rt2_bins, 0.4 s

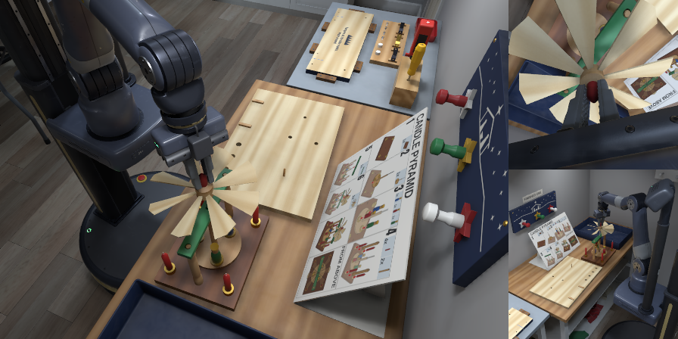R 528 -166 276, 16 -8 -98, 42 91 0, 15. Base. Camera 811 -456 774, -33 55 -77, 86 51 0

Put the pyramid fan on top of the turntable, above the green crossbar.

0 128 128 120 128 128 128 235 128 128 128
